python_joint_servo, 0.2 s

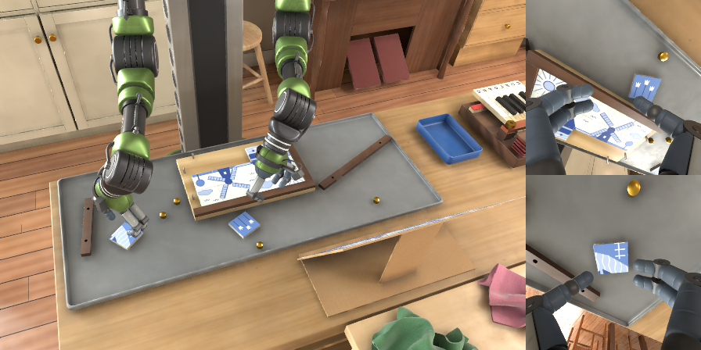R joints 13 28 61 -33 -112 -59, 569 -391 818, 1 0 -100, 77 64 1, 50, tips 0 -34 131, 12 33 132, -12 33 132. L joints -21 24 74 26 -67 136, 609 -33 852, 0 1 -100, 47 -88 -1, 51, tips 0 35 132, 12 -33 132, -12 -33 132. Torso joints 657. Base. Camera 1275 -333 1704, -63 26 -73, 35 94 4
right.servo_j([0.227, 0.495, 1.059, -0.580, -1.947, -1.033])
right.gripper.move(0.050)
right.move_thumb(0.000, -0.034, 0.131)
right.move_index(0.012, 0.033, 0.132)
right.move_middle(-0.012, 0.033, 0.132)
left.servo_j([-0.373, 0.411, 1.290, 0.459, -1.176, 2.371])
left.gripper.move(0.051)
left.move_thumb(0.000, 0.035, 0.132)
left.move_index(0.012, -0.033, 0.132)
left.move_middle(-0.012, -0.033, 0.132)
torso.move(0.657)
base.move(0.000, 0.000, 0.000)

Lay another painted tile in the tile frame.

right.servo_j([0.226, 0.511, 0.935, -0.560, -1.856, -0.970])
right.move_middle(-0.012, 0.033, 0.133)
left.move_thumb(0.000, 0.034, 0.131)
